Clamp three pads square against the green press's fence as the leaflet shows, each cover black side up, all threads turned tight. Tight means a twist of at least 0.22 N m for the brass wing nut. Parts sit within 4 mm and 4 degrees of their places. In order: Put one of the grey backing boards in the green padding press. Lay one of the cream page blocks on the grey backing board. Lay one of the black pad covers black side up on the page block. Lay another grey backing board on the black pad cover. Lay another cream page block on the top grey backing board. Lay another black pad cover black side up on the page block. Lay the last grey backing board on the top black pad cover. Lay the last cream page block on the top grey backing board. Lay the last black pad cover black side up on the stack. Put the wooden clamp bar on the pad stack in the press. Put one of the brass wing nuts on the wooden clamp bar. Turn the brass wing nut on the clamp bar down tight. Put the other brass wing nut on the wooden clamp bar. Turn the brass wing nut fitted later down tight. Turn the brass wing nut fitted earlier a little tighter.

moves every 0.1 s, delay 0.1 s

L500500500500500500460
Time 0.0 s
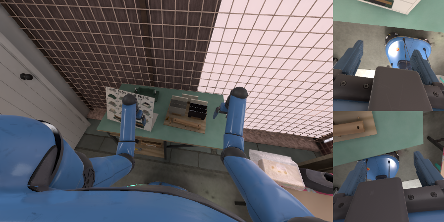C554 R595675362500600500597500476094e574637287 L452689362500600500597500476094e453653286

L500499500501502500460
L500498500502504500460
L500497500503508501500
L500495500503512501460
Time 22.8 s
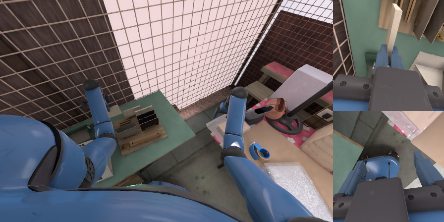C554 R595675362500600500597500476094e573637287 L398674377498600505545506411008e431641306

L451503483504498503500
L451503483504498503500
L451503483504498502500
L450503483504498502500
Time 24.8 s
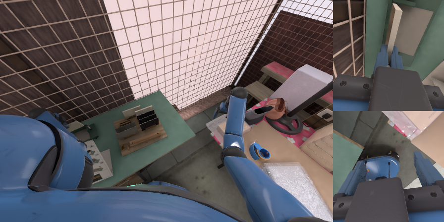C554 R595675362500600500597500476094e574637287 L331689355487596523550526417008e403633295

L500511499499500500500
L500515500
L499516502
L499516502
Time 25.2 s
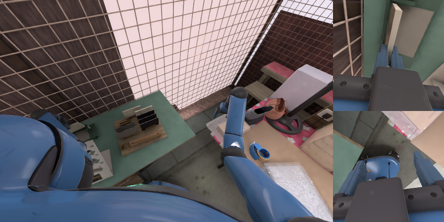C554 R595675362500600500597500476094e574637287 L331694355487597522550525417008e403633295

L499515501
L500511500
L500506500500500500540
L500502500500500500540
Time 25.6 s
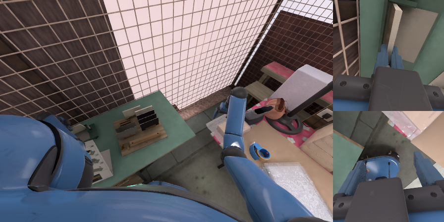C554 R595675362500600500597500476094e574637287 L330700355487597522550525417008e402632296

L500500500500500500540
L500499500500500500540
L500500499500500500540
L500500499500500500535
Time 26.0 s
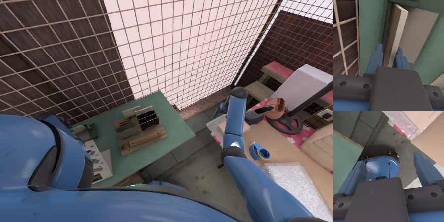C554 R595675362500600500597500476094e574637287 L330701356487597522550525417032e402631296

hold
L500499500
hold
hold
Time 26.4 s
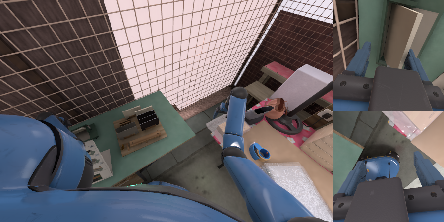C554 R595675362500600500597500476094e574637287 L330701355487597522550525417067e402631296

L500500500
L502503497
L504506494499500500500
L506509490498500499500
L507512488498500498500
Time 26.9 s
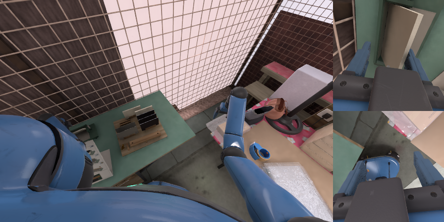C554 R595675362500600500597500476094e574637287 L331703354487597521550524417067e403632296

L507514488498500498500
L507515489498500499500
L506514491498500499500
L504513493498500499500
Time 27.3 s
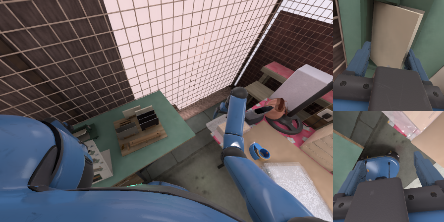C554 R595675362500600500597500476094e574637287 L335710349490598518550520416067e404635293

L503513495498500499500
L502513496498500499500
L501511498498500499500
L501509498
